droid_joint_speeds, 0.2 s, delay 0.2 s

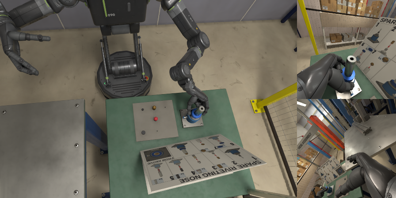R joints 39 71 14 122 -88 66 -85, 431 -285 386, 35 91 -24, 91 -39 -13, 96, tips 15 -12 123, 21 106 124, 4 106 125, -13 107 122, -28 104 102. L joints 56 36 -43 99 6 -96 123, 634 300 91, 67 -11 -73, -18 -98 -2, 36, tips 15 -11 124, 16 -81 125, 6 -44 74, -10 -40 66, -21 -40 59. Torso joints 246. Base. Camera 825 -32 911, -33 13 -93, 17 98 7

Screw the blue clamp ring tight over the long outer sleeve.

[0.00, 0.00, 0.00, 0.00, 0.00, 0.00, 0.00, 0.00, 0.000, 0.000, 0.000, 0.000, 0.000, 0.000, 0.000, 0.000, 0.000, 0.000, 0.000, 0.000, 0.000, 0.000, 0.000, -0.01, 0.01, 0.00, 0.00, 0.00, 0.01, 0.00, 0.62, 0.000, 0.000, 0.000, 0.000, 0.000, 0.000, 0.000, 0.000, 0.000, 0.000, 0.000, 0.000, 0.000, 0.000, 0.000, 0.000, 0.000, 0.000, 0.00]
